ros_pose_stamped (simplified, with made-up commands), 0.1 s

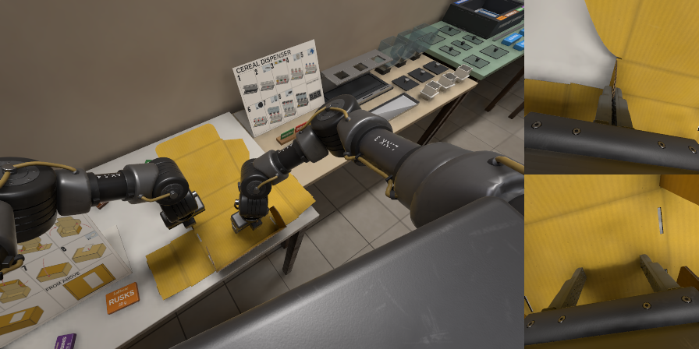R 465 -128 17, 20 4 -98, 18 -98 0, 84. L 528 50 84, 33 6 -94, 17 -98 0, 3. Base. Camera 115 -28 801, 53 -23 -81, -40 -92 0
right_pose: {position: {x: 0.4647, y: -0.1280, z: 0.0165}, orientation: {x: -0.990, y: -0.090, z: -0.104, w: 0.009}}
right_gripper: {position: 0.0841}
left_pose: {position: {x: 0.5285, y: 0.0500, z: 0.0845}, orientation: {x: -0.982, y: -0.087, z: -0.167, w: 0.014}}
left_gripper: {position: 0.0031}
base: {forward: 0.0000, left: 0.0000, turn_left: 0.000}

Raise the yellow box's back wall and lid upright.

right_pose: {position: {x: 0.4660, y: -0.1286, z: 0.0094}, orientation: {x: -0.991, y: -0.086, z: -0.105, w: 0.009}}
right_gripper: {position: 0.0843}
left_pose: {position: {x: 0.4973, y: 0.0419, z: 0.0737}, orientation: {x: -0.984, y: -0.082, z: -0.157, w: 0.011}}
left_gripper: {position: 0.0048}
base: {forward: -0.0001, left: 0.0000, turn_left: 0.000}
